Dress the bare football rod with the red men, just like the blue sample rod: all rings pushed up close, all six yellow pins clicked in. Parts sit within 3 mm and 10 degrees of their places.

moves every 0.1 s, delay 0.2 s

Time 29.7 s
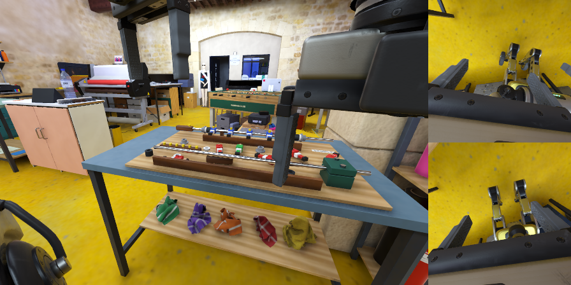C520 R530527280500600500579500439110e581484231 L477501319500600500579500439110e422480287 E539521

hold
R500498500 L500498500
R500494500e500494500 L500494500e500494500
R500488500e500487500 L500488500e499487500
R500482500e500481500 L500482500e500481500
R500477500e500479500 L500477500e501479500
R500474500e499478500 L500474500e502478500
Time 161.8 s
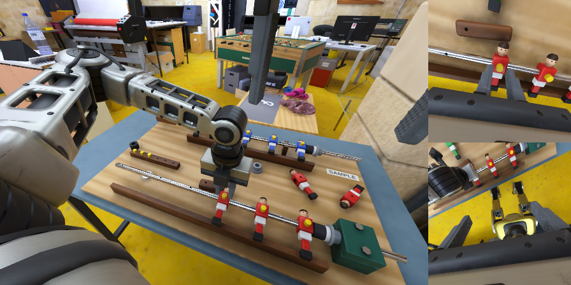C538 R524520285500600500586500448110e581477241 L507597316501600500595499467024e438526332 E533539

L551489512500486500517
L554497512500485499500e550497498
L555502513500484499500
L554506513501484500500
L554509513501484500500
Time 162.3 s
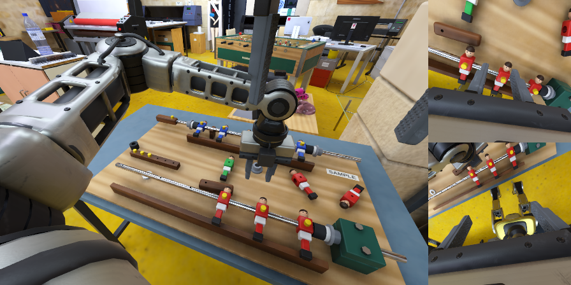C538 R524520285500600500586500448110e581477241 L531588322500600499599500488041e461521334 E533539

L554513513501484499500
L552518513500485499500
L547524512500487499500
L541527511501489499500
L528527507501493500500
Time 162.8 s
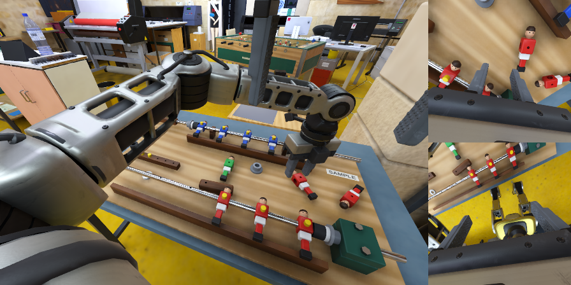C538 R524520285500600500586500448110e581478241 L560594330500600499598501518041e489528326 E533539

L514523504501497500500
L505514503
L501506502
hold
hold
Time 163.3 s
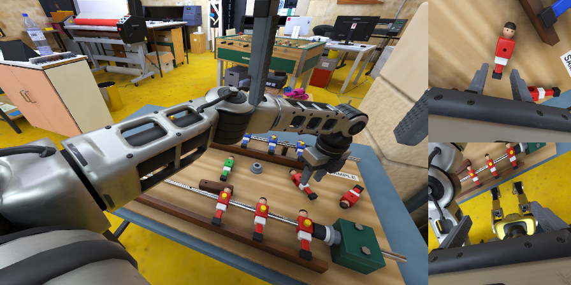C538 R524520285500600500586500448110e581477241 L573606333500600499596501529041e505538316 E533539

L500509501
L500517501500502500500
L500520500
L500517500
L500513500
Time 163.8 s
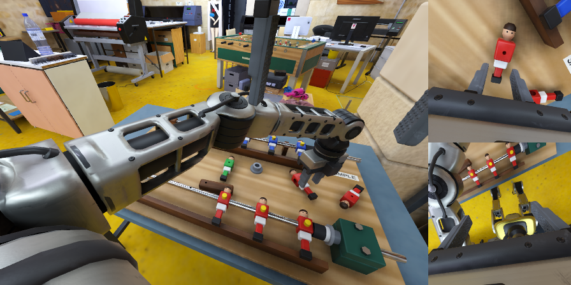C538 R524520285500600500586500448110e581478241 L573610333500600499596500528041e505541315 E533539

L501508500
L500505500
L500503500
hold
hold
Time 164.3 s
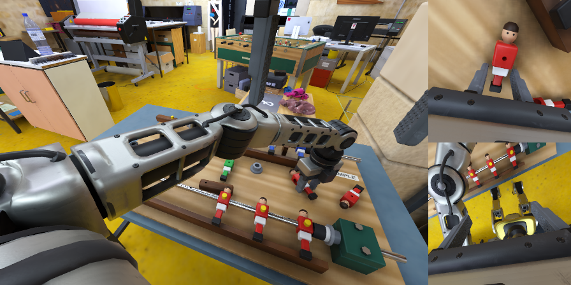C538 R524520285500600500586500448110e581478241 L573616333500600500596500527041e506544313 E533539

L500500500500500500460
Le500495500
hold
hold
hold
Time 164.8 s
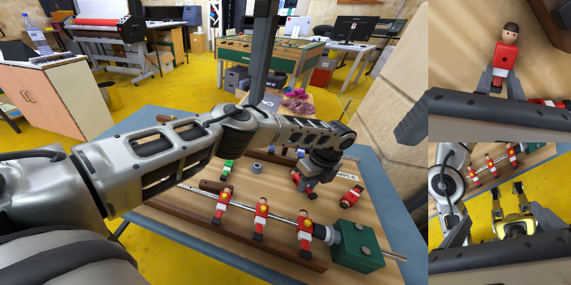C538 R524520285500600500586500448110e581478241 L573616333500600500596500527025e507544313 E533539

hold
L497492500
L492483501
L478478503
L462479503500501500500
L452481504500503500500
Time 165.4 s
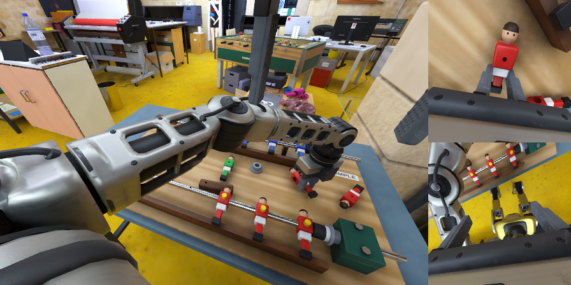C538 R524520285500600500586500448110e581477241 L572613333500600500596500527025e504541316 E533539

L447484504499504500500
L445486504499505500500e446483522
L445488505499506500500e447484516
L445490504499507501500
L444492504499507501500
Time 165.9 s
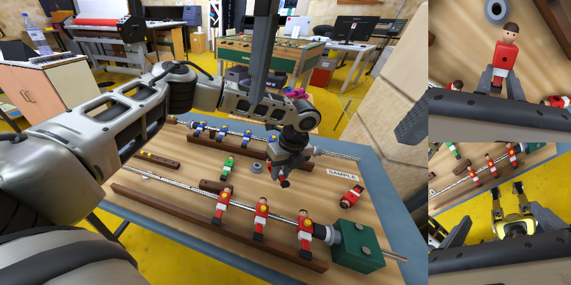C538 R524520285500600500586500448110e581477241 L547603335501600500598499522025e476530332 E533539

L444493505499507501500
L444493505499507501500
L444494505499507501500e445495493
L444494505499507501500e446497489
L444494504499507501500e447502485
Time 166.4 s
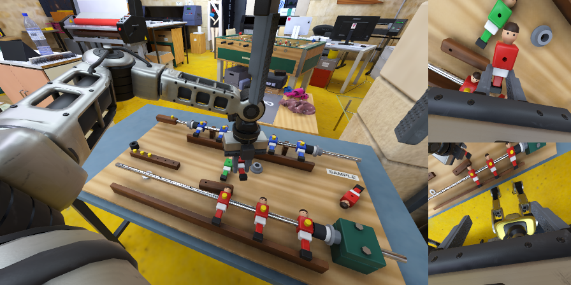C538 R524520285500600500586500448110e581477241 L516598337501600499600499509025e446526334 E533539

L444496504499507501500e449503481
L445497504499507500500
L445496505499507500500
L445497505499507501500
L445497504499507501500
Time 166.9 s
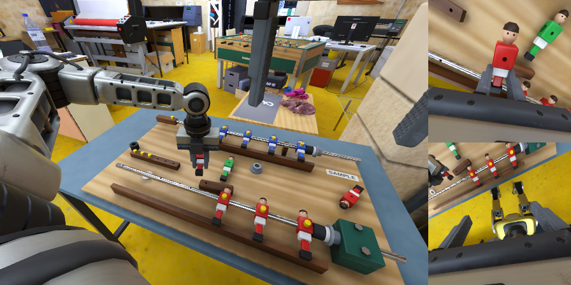C538 R524521285500600500586500448110e581478241 L485596338501600497600499495025e416528323 E533539

L445498504500506501500
L445499505500506501500
L445499505499507501500
L445500505499507500500e477515462
L445502504500507500500e481516464
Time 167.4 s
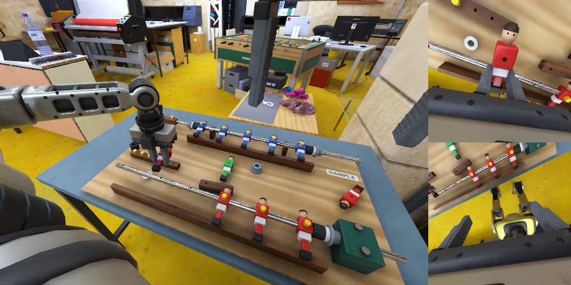C538 R524521285500600500586500448110e581478242 L455594340500600496599500483025e394534303 E533539

L445503504500507501500e485513467
L445504505499506501500e489509472
L446506505499505501500e492506477
L452508504500503501500e494504481
L461511503500502501500e496503486
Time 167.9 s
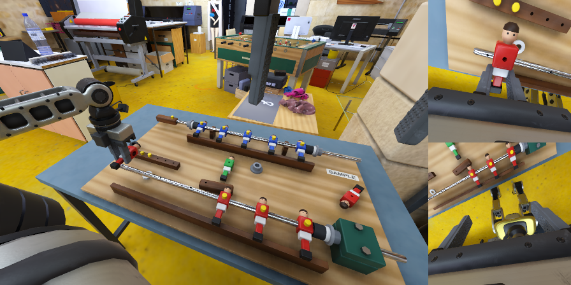C538 R524520285500600500586500448110e581478241 L424595342499600495596499471025e385541284 E533539

L472515503e498503492
L481520502
L490522502
L497520500
L501512500
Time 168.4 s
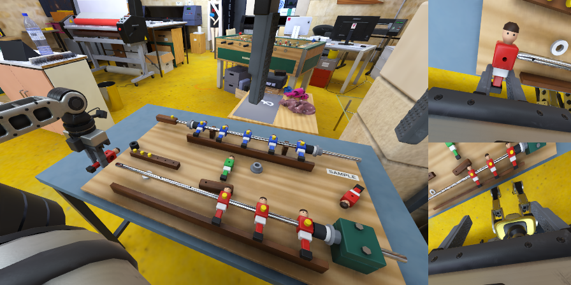C538 R524520285500600500586500448110e581477241 L404602343498600494595500467025e383542278 E533539

L501504500
hold
hold
L504499498499500500500
L508498496497500500500
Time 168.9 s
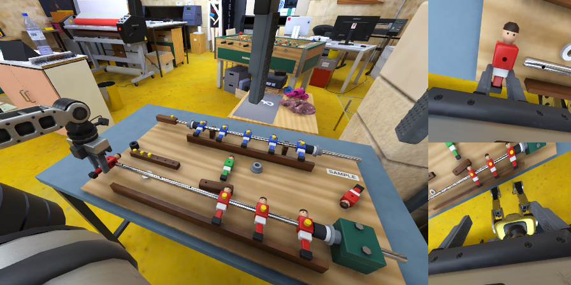C538 R524520285500600500586500448110e581477241 L404608343498600495595500467025e383542278 E533539

L511498495
L513499494
L517499493499500499500
L522500491e501502502
L532500487e502501505
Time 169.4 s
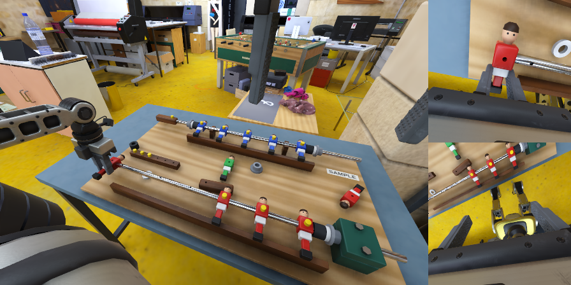C538 R524520285500600500586500448110e581477241 L409607341498600492595499468025e384541279 E533539

L541500484e502499507
L545500482e505498514
L546500482500500500500e506497517
L546500482
L546500482
